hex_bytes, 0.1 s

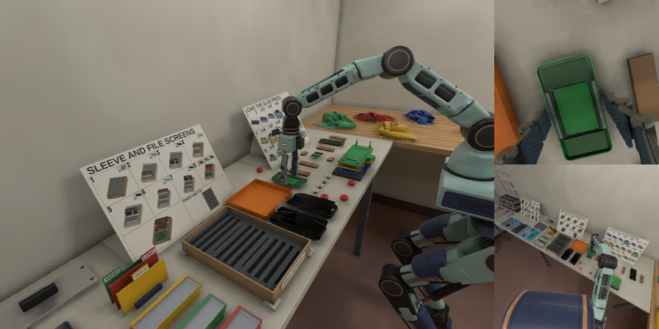R 147 508 927, 0 100 0, 59 1 81, 73. Base. Camera 1360, -2 44 90, 100 5 0

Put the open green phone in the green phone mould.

8028007F88008008008C8800800800
